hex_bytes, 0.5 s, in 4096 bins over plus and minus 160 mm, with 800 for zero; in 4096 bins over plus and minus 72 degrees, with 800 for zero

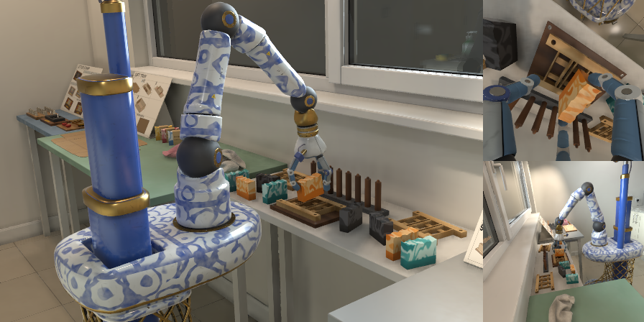R 184 528 1591, 11 99 7, -57 1 82, 86, tips 0 -49 146, 45 25 147, -45 25 147. Base. Camera 627, -1 27 96, 100 5 0

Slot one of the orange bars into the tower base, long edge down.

81E7EE8A07E08087E780B8008008007DE8007F48217FE7F3800800800
